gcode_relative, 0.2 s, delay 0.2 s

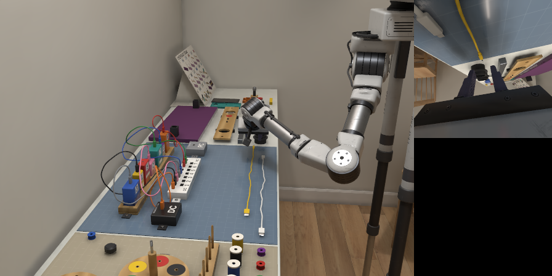R 613 -121 812, 0 -71 -71, 100 1 0, 34. Base. Camera 551 1435 1381, 15 -93 -34, -99 -15 -2

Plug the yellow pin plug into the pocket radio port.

G91 G1 X-0.1 Y-0.1 Z-10.2 A0.0 B0.0 C0.2 S11.6
